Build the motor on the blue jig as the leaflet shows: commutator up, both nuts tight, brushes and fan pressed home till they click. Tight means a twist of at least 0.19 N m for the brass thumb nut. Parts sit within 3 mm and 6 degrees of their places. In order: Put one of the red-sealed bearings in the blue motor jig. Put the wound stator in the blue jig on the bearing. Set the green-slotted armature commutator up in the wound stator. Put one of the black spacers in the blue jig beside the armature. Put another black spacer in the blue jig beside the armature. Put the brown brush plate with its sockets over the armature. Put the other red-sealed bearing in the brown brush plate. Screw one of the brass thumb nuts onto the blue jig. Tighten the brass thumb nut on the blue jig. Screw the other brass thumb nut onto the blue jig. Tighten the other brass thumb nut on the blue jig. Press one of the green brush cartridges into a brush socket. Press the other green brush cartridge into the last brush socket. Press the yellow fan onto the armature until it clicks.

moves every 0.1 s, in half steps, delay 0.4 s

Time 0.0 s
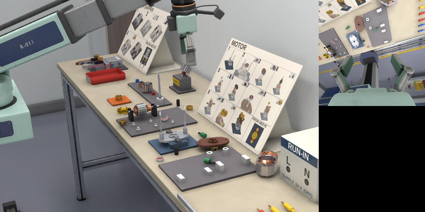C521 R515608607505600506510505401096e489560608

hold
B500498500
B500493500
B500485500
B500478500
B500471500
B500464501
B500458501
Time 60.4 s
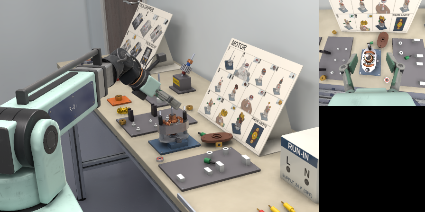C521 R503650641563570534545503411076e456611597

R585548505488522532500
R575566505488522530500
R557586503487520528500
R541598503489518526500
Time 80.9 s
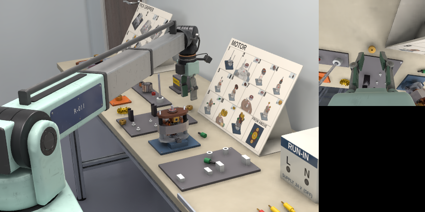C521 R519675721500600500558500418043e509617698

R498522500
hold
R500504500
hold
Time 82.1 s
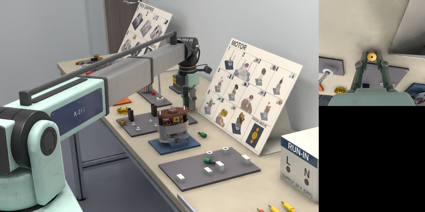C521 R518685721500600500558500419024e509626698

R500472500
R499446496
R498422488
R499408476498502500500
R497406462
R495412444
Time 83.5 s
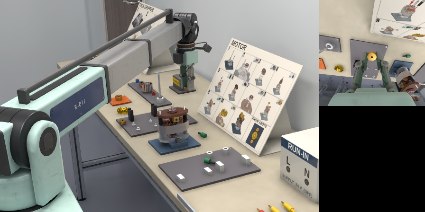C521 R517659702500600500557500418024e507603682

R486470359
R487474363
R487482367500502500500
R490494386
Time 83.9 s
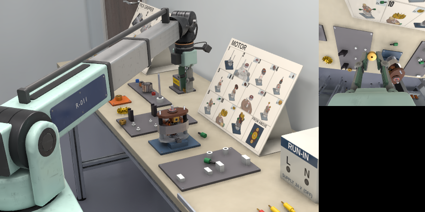C521 R515653681500600500556500417024e504598661

R491506416
R495514446
hold
R498508488
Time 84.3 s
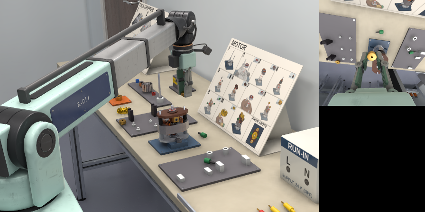C521 R513650659500600500554500416024e501595640

hold
hold
hold
hold
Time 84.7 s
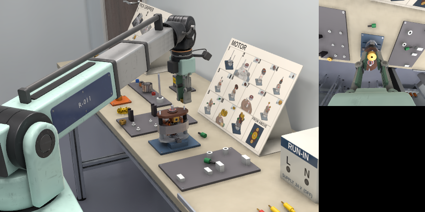C521 R512651650500600500554500416024e499596629

hold
R500504498
R498510498
R498514498
R498516500
R500518500
R500520500
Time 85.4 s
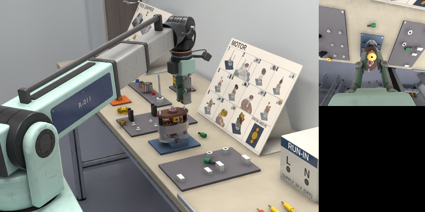C521 R512652650500600500554500416024e499597628

hold
hold
hold
R500502500500544500500
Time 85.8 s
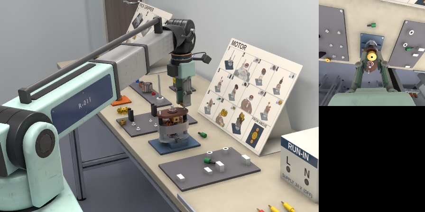C521 R511654650500600500554500416024e499599628

R500502500500588500500
R500502500500624500500
R500502498500638500500
R500502498500642500500
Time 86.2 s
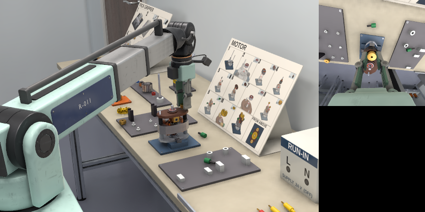C521 R511656650500600500554500416024e499600628

R500502498500644500500
R500502498500644500500
R500502498500646500500
R500502498500646500500
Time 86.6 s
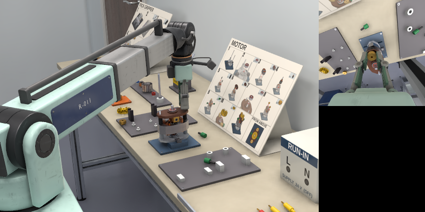C521 R511656650500600500502500400024e499600628

R500502498500646500500
R500502498500644500500
R500502498500644500500
R499502496500646500500
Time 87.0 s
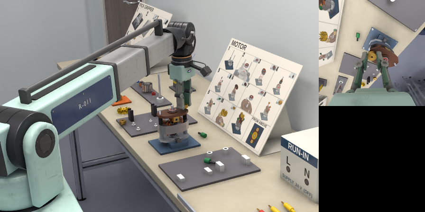C521 R511656650500600500431500428024e499600628

R499502496500646500500
R499502496500646500500
R498502498500644500500
R498502498500644500500
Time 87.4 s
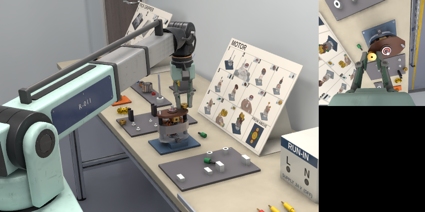C521 R512656650500600500400500499024e499600628

R498502498500644500500
R498502498500646500500
R498502498500646500500
R498502498500646500500
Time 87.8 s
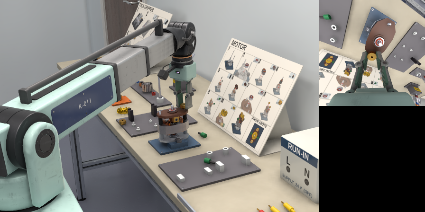C521 R512656650500600500429500571024e499600628

R498502498500646500500
R498502498500644500500
R498502498500644500500
R498502498500644500500
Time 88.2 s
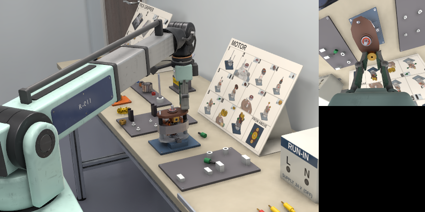C521 R512656650500600500501500600024e499600628

R498502500500646500500
R498502500500646500500
R498502500500638500500
R500502500500600500500
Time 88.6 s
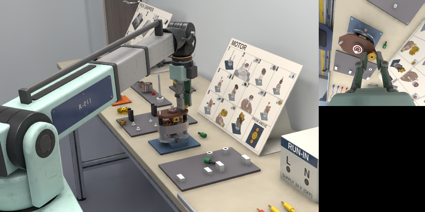C521 R512656650500600500572500570024e499600628

R500502500500558500500
hold
hold
hold
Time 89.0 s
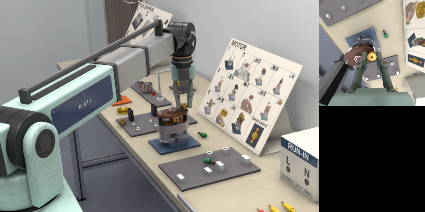C521 R512656650500600500600500498024e499600628

hold
R500502500500500500510
hold
hold
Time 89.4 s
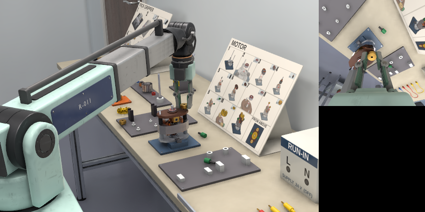C521 R512656650500600500596500473024e499600628

hold
R500500500500492500500
R500500500500454500500
R500500500500410500500
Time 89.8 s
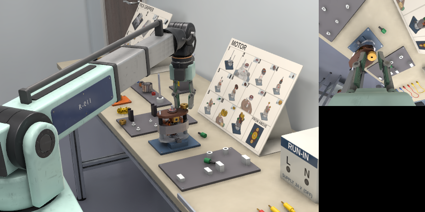C521 R512656650500600500596500473034e499600628

R500498500500376500500
R500500500500360500500
R500500500500352500500
R500500500500350500500
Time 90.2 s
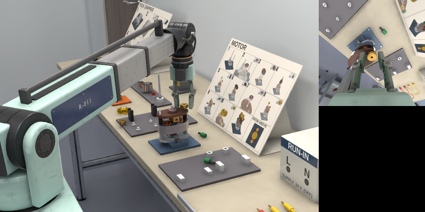C521 R512656650500600500599500485034e499600628

R500500500500350500500
R500500500500350500500
R500500500500350500500
R500500500498350500500
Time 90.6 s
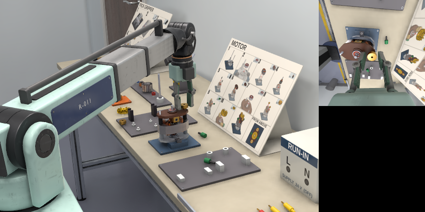C521 R512656650500600500582500557034e499600628

R500498500498350500500
R500498500498350500500
R500500500500350500500
R500500500500350500500
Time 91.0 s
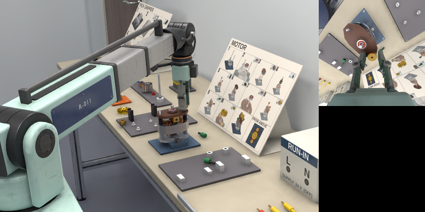C521 R512656650500600500515500599034e499600628

R500500500500350500500
R500500500498350500500
R500500500498350500500
R500500500498350500500
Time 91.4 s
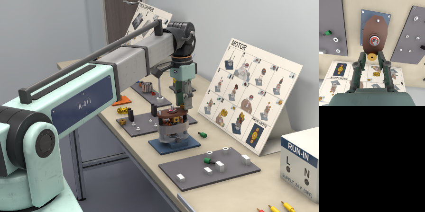C521 R511656650500600500437501578034e499600628

R500500500500350502500
R500498500500350502500
R500498500500350500500
R500498500500350500500
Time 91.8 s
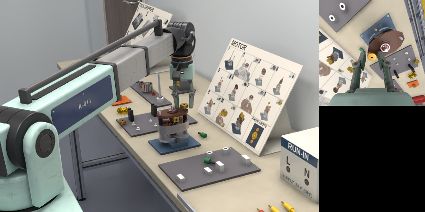C521 R511656650501600499400501507034e499600628

R500500500500350500500
R500500500498350500500
R500500500498350500500
R500500500500350500500
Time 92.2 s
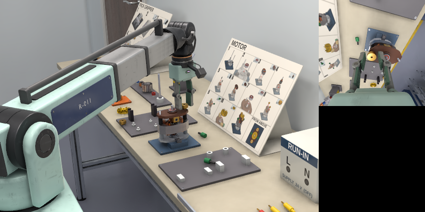C521 R512656650500600500427500432034e499600628

R500500500500350500500
R500500500500358500500
R500500500500396500500
R500500500500440500500
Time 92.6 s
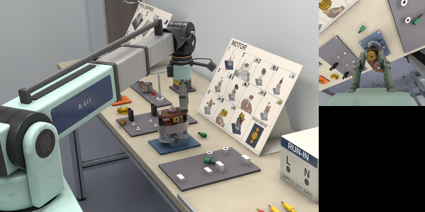C521 R512656650500600499500499400034e499600628

hold
hold
hold
hold
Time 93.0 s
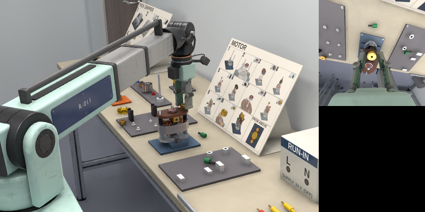C521 R512656650500600500565499424034e499600628

R500500500500500500467
hold
hold
hold
R500500500500508500500
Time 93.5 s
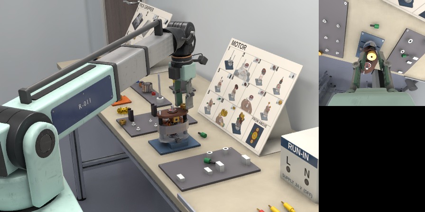C521 R512656650500600500570499428034e499600628

R500500500500546500500
R500500500500590500500
R500500500500624500500
R500500500500640500500
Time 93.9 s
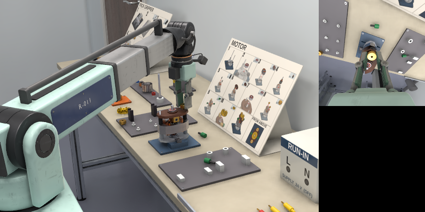C521 R511656650500600500570500428024e499600628

R500500498500646500500
R500500498500648500500
R500500498500650500500
R500500498500650500500
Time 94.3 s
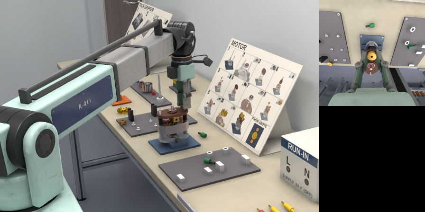C521 R511656650500600500539500408024e499600628

R500500498500650498500
R500500498500650498500
R500500498500650498500
R500500498500650498500
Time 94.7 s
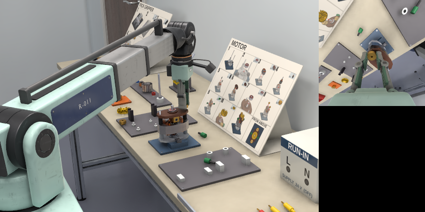C521 R511656650500600499460500408024e499600629

R500500498500650498500
R500500498500650498500
R500500498500650498500
R500500498502650498500
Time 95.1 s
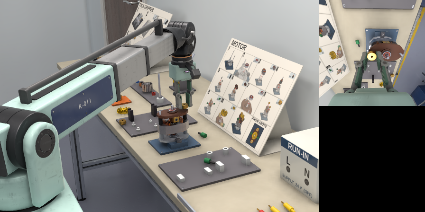C521 R512656650500600499406500467024e499600629

R500500498500650498500
R500500498500650500500
R498500498500650500500
R498500498500650500500
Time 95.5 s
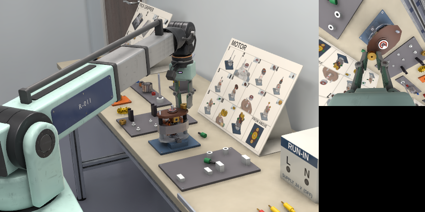C521 R512656650500600499411500546024e499600629

R498500498500650500500
R498500498500650500500
R498500498500650498500
R498500498500650498500
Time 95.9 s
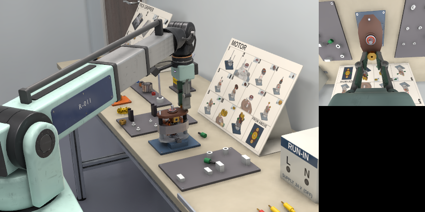C521 R512656650500600499474501596024e499600629

R498500498500650498500
R498500498502650500500
R498500498502652500500
R500500500502644498500
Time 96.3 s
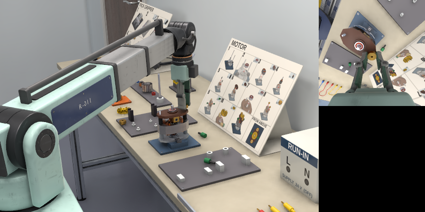C521 R512656650500600499553501585024e499600629

R500500500500606498500
hold
hold
hold
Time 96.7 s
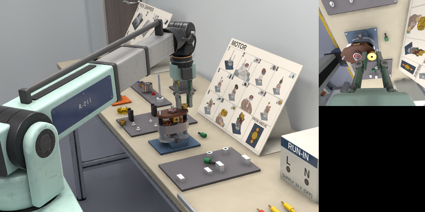C521 R512656650500600500598500519024e499600628

hold
hold
R500500500500500500510
hold
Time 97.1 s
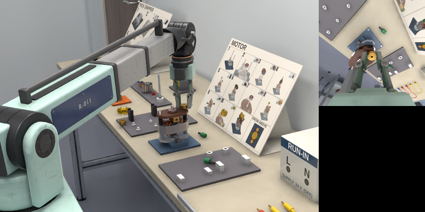C521 R512656650500600500597500474024e499600628

hold
hold
R500500500500494500500
R500500500500454500500
